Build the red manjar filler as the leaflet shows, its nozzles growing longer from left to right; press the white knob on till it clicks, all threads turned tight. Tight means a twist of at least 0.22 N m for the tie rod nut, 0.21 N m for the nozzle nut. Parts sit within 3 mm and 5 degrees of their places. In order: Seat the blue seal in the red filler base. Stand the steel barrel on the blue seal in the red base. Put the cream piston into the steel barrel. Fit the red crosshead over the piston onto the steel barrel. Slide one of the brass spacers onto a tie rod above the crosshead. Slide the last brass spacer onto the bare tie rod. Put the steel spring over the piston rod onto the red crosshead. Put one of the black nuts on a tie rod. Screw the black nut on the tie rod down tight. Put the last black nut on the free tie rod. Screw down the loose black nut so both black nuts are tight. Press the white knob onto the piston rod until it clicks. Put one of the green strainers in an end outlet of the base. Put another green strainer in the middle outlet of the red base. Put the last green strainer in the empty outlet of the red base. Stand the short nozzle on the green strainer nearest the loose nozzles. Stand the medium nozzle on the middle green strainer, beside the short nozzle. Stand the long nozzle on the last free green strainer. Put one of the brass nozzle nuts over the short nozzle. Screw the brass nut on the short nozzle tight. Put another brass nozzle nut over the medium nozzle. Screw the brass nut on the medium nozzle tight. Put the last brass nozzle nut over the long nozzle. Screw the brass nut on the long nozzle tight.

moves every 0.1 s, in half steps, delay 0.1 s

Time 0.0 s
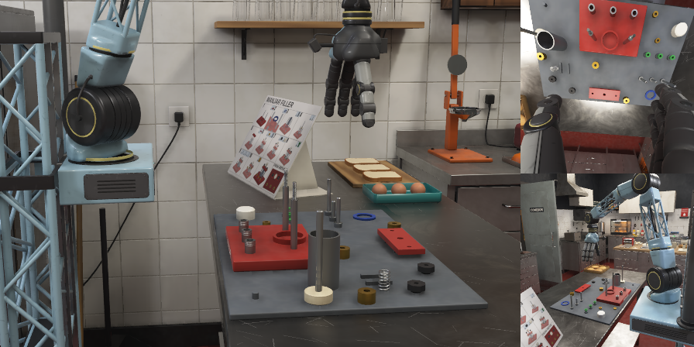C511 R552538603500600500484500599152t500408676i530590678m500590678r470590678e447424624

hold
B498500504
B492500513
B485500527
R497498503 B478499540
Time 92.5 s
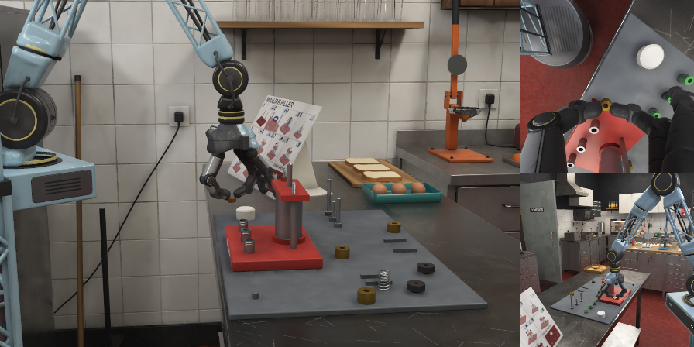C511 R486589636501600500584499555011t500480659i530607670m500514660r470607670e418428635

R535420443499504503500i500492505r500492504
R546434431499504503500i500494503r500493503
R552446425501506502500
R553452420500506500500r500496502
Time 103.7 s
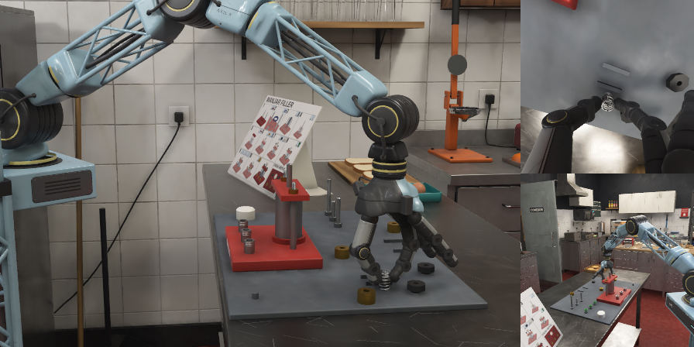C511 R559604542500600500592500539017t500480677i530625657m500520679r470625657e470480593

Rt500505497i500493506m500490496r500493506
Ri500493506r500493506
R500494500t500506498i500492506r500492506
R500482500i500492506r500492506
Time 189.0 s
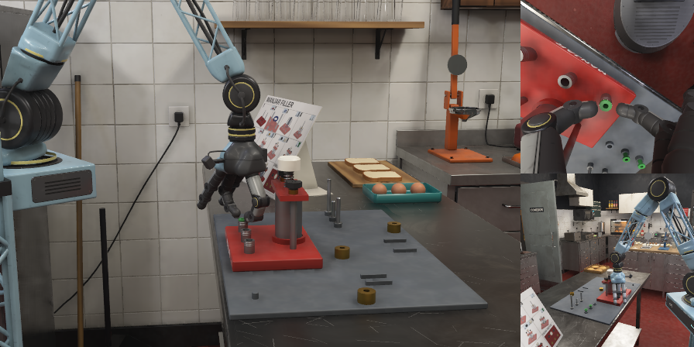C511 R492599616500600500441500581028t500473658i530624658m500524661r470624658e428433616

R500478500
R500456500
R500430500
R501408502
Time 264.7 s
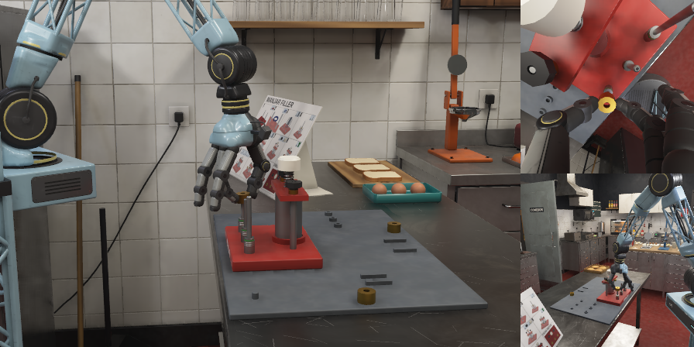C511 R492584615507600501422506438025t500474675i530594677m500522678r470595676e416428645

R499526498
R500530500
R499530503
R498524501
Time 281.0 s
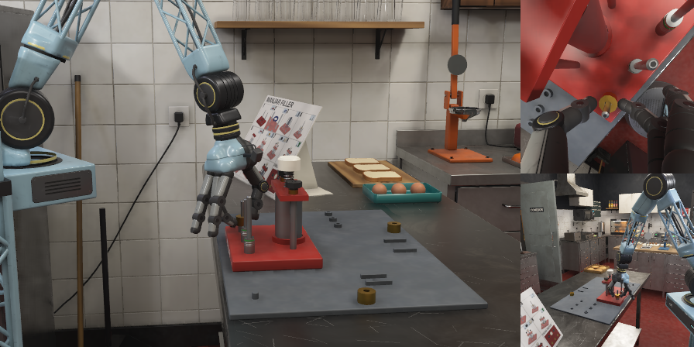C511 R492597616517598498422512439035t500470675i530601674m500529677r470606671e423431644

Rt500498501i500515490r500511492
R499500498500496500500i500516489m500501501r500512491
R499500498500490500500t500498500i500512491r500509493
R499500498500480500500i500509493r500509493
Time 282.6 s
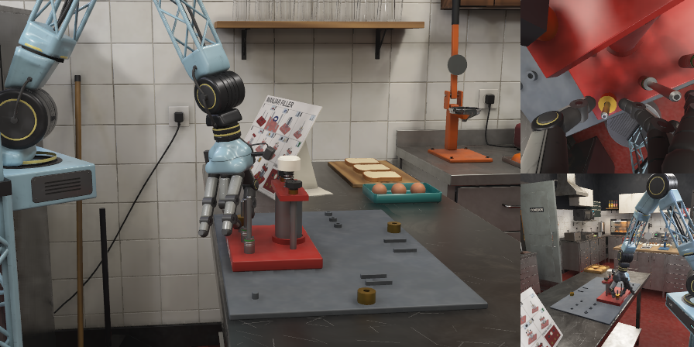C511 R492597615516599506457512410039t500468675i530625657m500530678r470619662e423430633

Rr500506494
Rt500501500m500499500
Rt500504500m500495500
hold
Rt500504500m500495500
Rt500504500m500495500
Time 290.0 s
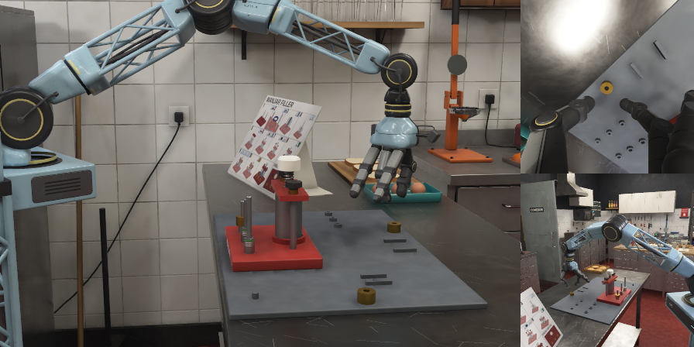C511 R581590635499600500434499425043t500466675i530625657m500532678r470625657e474480656

R500544500
R500520500
hold
hold
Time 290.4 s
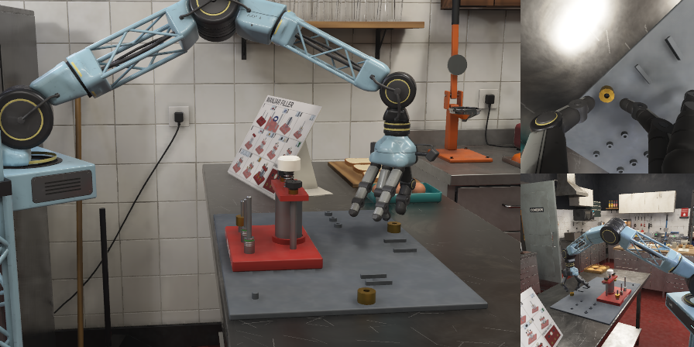C511 R581599635500600500434500425043t500466675i530625657m500532678r470625657e476484657

hold
R500500500
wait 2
R501506497
R501516497
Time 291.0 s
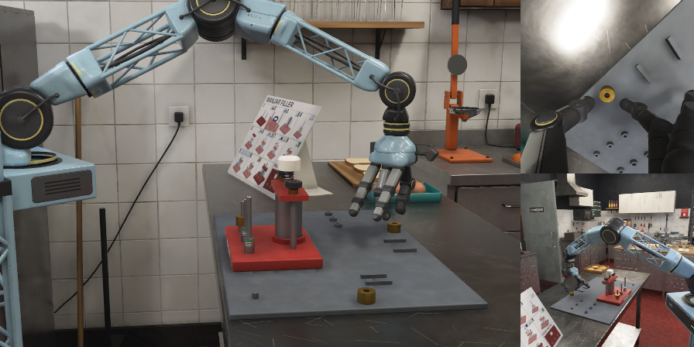C511 R581599635500600500434500425043t500466675i530625657m500532678r470625657e476484657

R501528497
R501536497
R501530497
R500518500
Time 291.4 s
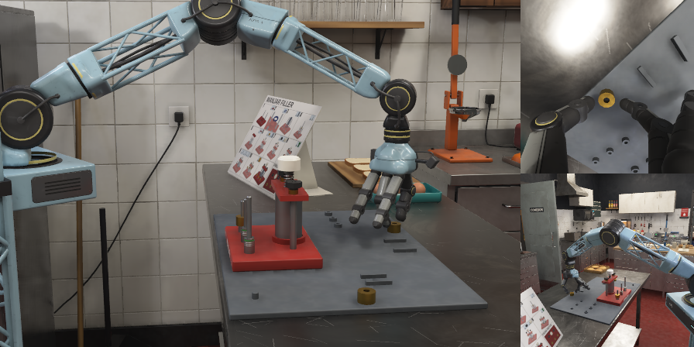C511 R581604635500600500434500424043t500466675i530625657m500532678r470625657e478487657

R501506502
hold
R500500500
hold
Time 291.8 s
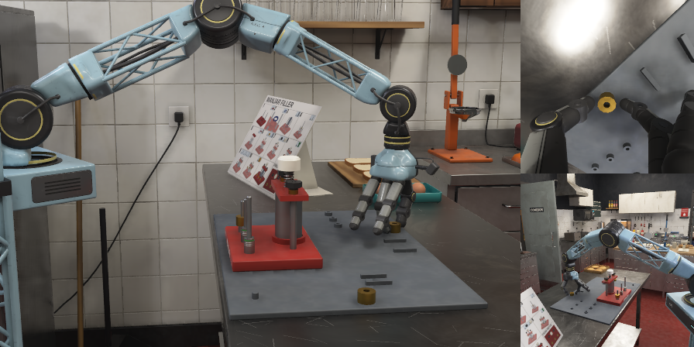C511 R581607635500600500434500425043t500466675i530625657m500532678r470625657e478488657

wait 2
Rm500499500
Rt500503500m500496500
Rt500504500m500495500
hold
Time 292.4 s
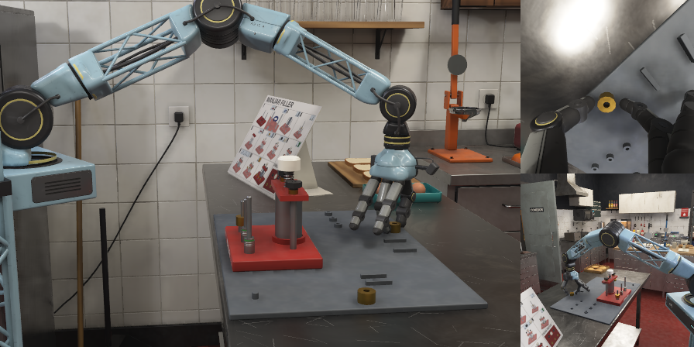C511 R581606635500600500434500425041t500466675i530625657m500531678r470625657e478488657

Rt500504500m500495500
Rt500504500m500495500
hold
Rt500503501m500495500
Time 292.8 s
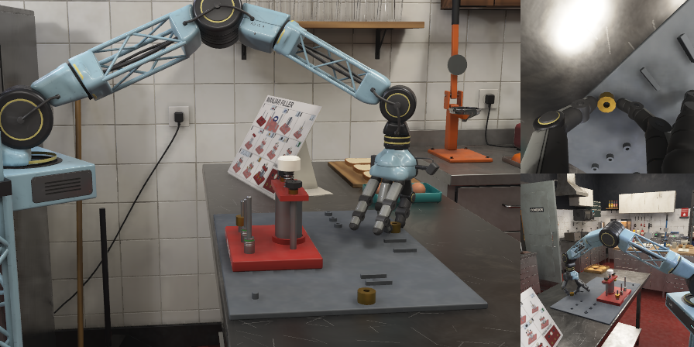C511 R581606635500600500434500425031t500471675i530625657m500526678r470625657e478488657

Rt500499501m500499500
Rt500503499i500499501m500493498r500498501
Rt500509497i500495504m500486495r500495505
Rt500513495i500492507m500480492r500493506
Ri500492506r500492506
R500490500t500513496i500492506m500481493r500492506
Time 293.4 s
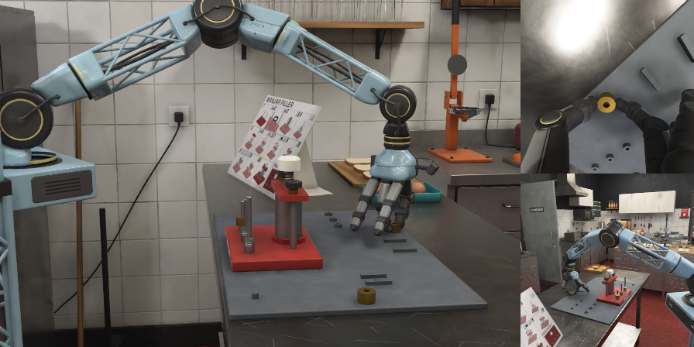C511 R581606635500600500434500425026t500473675i530621660m500522677r470621660e478488657

R500476500i500492506r500492506
R500448500i500492505r500492505
R498424501i500492505r500492505
R498404501i500492505r500492505
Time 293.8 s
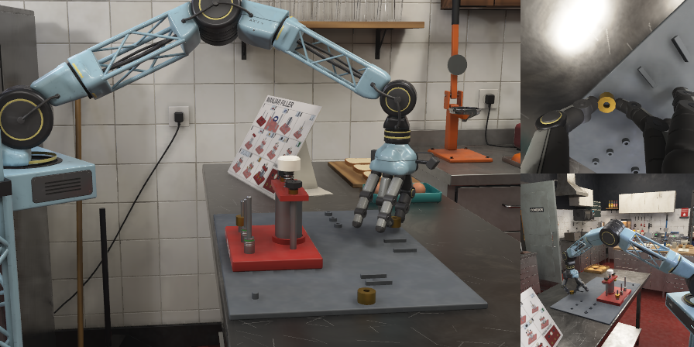C511 R581601635500600500434500425025t500473675i530611668m500522677r470611668e477486656

R500394500i500492505r500492505
R500388500i500492505r500492505
R497388499
R490390495
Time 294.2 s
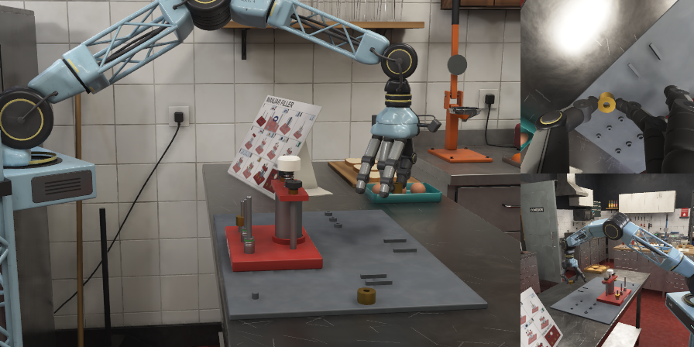C511 R581580635500600500434500425025t500473675i530601674m500522677r470601674e472477656

R480394490
R457408481502498499500
R433426470
R412452459499498498500
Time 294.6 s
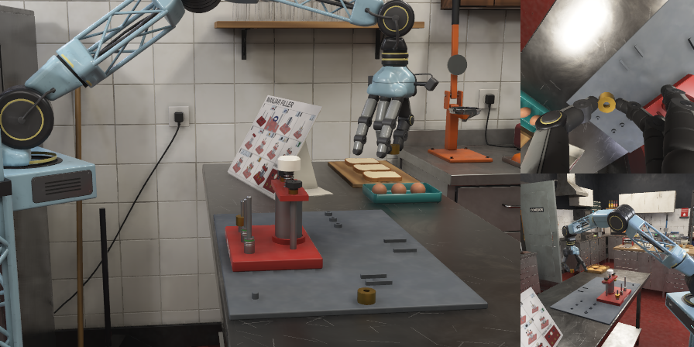C511 R577558633501600500435501424025t500473675i530599675m500522677r470598675e464466654

R402474456499498498500
R398486457500496500500
R398488455500496500500
R398490455
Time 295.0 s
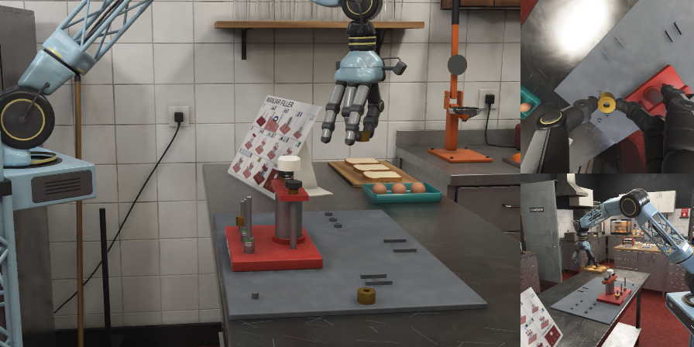C511 R557550624503600501436502423025t500474675i530598675m500522677r470598675e447448652

R397490453500498500500
R399490452499496498500
R400490454
R398490455498498501500
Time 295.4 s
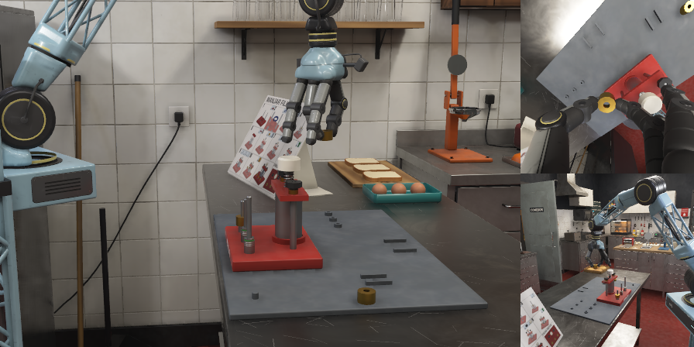C511 R535548614505600501438504421025t500474675i530598675m500522677r470598675e430435648

R398490455500496500500
R399490452
R399494452500498500500
R408514460498498501500
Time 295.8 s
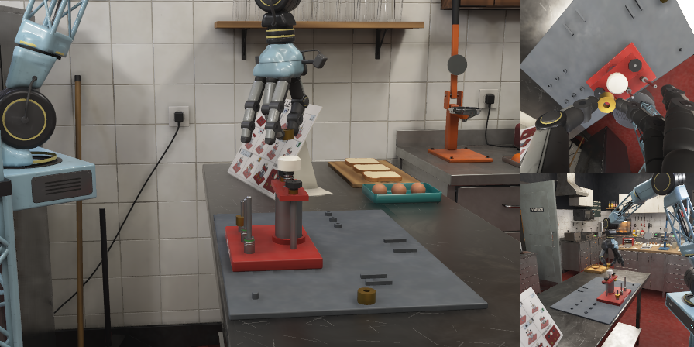C511 R513546604506600501440505420025t500474675i530598675m500522677r470598675e412426641

R417538463497498499500
R442564473
R467582484
R487590494
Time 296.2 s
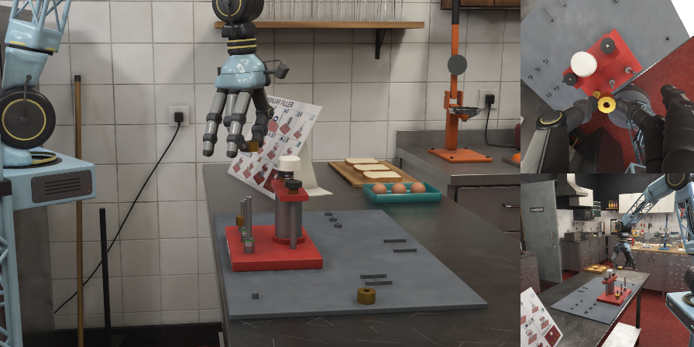C511 R495554597508600501441505419025t500474675i530598675m500522677r470598675e401422636

R496588499
R497568499500500500500
R500544500
R500520500
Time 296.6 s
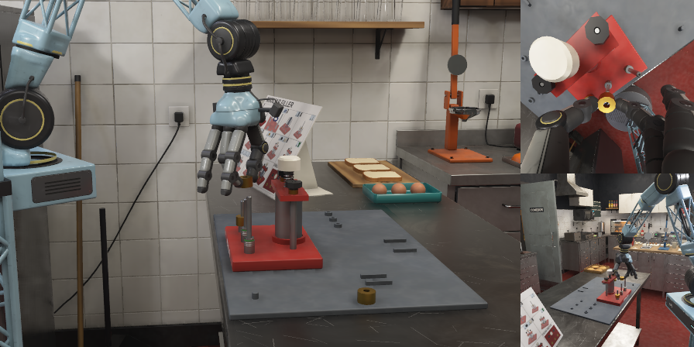C511 R494572596507600501441504419025t500474675i530598675m500522677r470598675e413426638

R500506500
R500500500
hold
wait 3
R500508500
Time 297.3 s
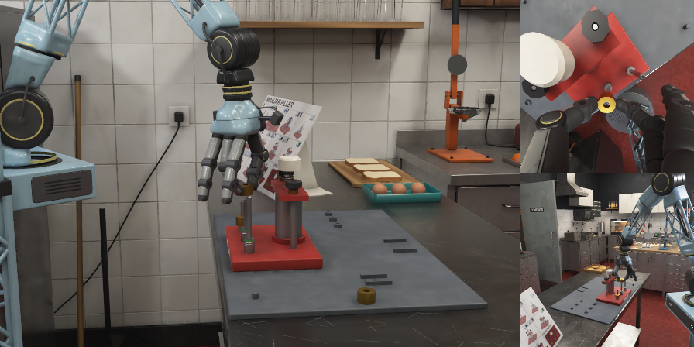C511 R494575596507600501441505419025t500474675i530598675m500522677r470598675e415427638

R500518500
R500522500
R500522500
R500524500
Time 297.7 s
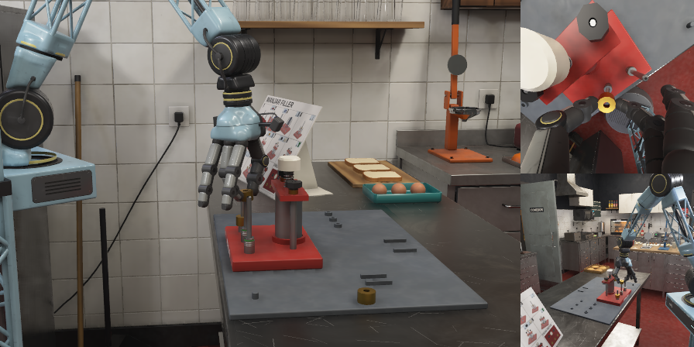C511 R494578596507600501441505419025t500474675i530598675m500522677r470598675e417428638

R501528502
R500538500e526512491
R500548500
R499548498
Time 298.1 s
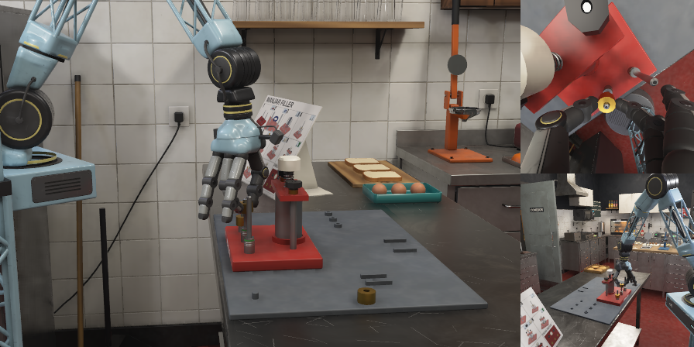C511 R494585596507600501441505419025t500474675i530598675m500522677r470598675e422430637

R498542501
R498528501
R498516501
R500508500
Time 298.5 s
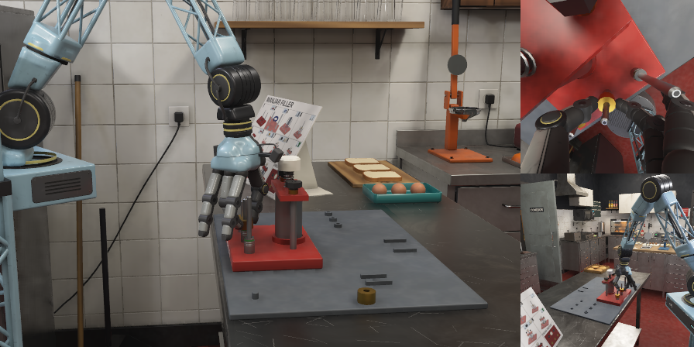C511 R494593596507600501441505419025t500474675i530598675m500522677r470598675e429433636

R498508501
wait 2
Rt500510497i500501499m500487496
Rt500504499i500500499m500495499
Rt500499500i500500501m500500501
Ri500500501m500501500
